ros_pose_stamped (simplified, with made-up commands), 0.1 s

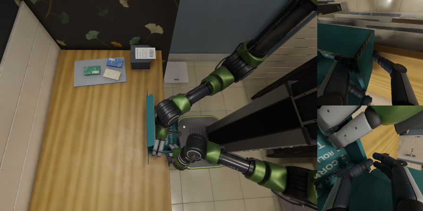R 461 108 941, 21 76 -61, 16 59 79, 0, tips 0 -2 140, 12 14 147, -12 14 147. L 402 111 879, 29 -28 -91, 11 96 -26, 4, tips 0 11 143, 12 -10 145, -12 -10 145. Base. Camera 505 143 1675, -8 -33 -94, -100 6 7
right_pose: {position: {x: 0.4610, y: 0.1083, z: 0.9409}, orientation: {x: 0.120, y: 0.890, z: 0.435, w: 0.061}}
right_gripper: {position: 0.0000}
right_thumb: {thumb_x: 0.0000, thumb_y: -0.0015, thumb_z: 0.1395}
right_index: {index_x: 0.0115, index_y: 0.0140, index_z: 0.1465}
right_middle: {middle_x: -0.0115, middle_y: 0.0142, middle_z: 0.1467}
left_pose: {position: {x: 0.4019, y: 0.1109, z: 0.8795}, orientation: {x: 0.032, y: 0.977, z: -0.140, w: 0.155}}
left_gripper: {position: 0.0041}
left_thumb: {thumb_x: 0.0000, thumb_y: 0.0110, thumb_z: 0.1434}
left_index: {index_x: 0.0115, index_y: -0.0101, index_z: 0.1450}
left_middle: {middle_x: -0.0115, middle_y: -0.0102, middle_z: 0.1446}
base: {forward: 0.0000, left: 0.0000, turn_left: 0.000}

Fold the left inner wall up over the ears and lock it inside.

right_pose: {position: {x: 0.4591, y: 0.1073, z: 0.9288}, orientation: {x: 0.120, y: 0.893, z: 0.430, w: 0.058}}
right_gripper: {position: 0.0399}
right_thumb: {thumb_x: 0.0000, thumb_y: -0.0440, thumb_z: 0.1500}
right_index: {index_x: 0.0115, index_y: 0.0139, index_z: 0.1466}
right_middle: {middle_x: -0.0115, middle_y: 0.0141, middle_z: 0.1467}
left_pose: {position: {x: 0.4017, y: 0.1108, z: 0.8803}, orientation: {x: 0.032, y: 0.977, z: -0.142, w: 0.153}}
left_gripper: {position: 0.0000}
left_thumb: {thumb_x: 0.0000, thumb_y: -0.0064, thumb_z: 0.1348}
left_index: {index_x: 0.0115, index_y: 0.0047, index_z: 0.1379}
left_middle: {middle_x: -0.0115, middle_y: 0.0041, middle_z: 0.1379}
base: {forward: 0.0001, left: -0.0001, turn_left: 0.000}
